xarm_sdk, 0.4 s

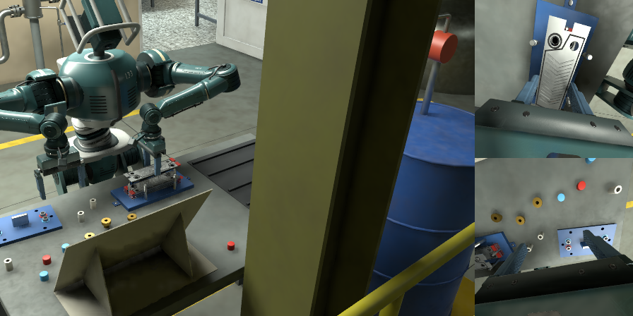R 359 -302 170, 1 0 -100, 0 -100 0, 110. L 298 41 96, 0 1 -100, -100 0 0, 58. Base. Camera 1640 -743 1041, -65 57 -50, 63 77 6
right.set_servo_cartesian([358.8, -302.0, 169.5, -179.8, -0.3, 0.0])
right.set_gripper_position(850)
left.set_servo_cartesian([298.3, 41.5, 95.8, -180.0, 0.4, -90.1])
left.set_gripper_position(444)
base.move(0.0, 0.0, 0.0)

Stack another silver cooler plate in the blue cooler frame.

right.set_servo_cartesian([358.9, -302.1, 169.3, -179.8, -0.3, 0.0])
left.set_servo_cartesian([298.3, 41.5, 89.8, -180.1, 0.2, -90.0])
left.set_gripper_position(407)
base.move(-0.2, 0.0, 0.0)
